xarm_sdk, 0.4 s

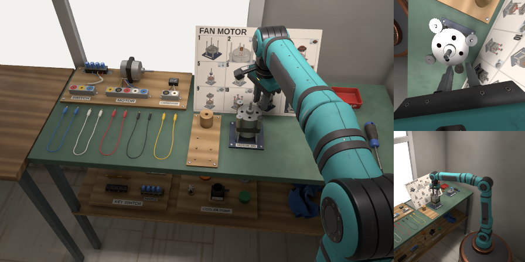R 572 365 131, 0 0 -100, 55 84 0, 30. Camera -212 151 882, 58 33 -75, 49 -87 -1
arm.set_servo_cartesian([571.9, 364.8, 131.4, -179.9, 0.0, 146.7])
arm.set_gripper_position(229)

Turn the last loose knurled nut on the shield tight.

arm.set_servo_cartesian([572.1, 364.5, 131.4, -179.9, -0.1, 209.5])
